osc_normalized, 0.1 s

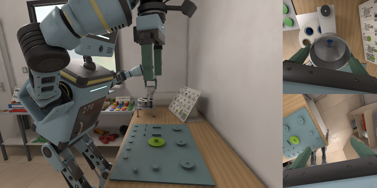R 569 -348 494, 0 0 -100, 0 -100 0, 110. L 317 680 274, 0 1 -100, 99 -15 0, 98. Base. Camera 644 -705 517, -29 93 -21, 96 29 -4

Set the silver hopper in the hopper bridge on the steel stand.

[0.000, 0.000, 0.000, 0.000, 0.000, 0.000, -1.00, 0.003, 0.007, -0.023, 0.000, 0.000, 0.000, -0.60, 0.000, 0.000, 0.000]
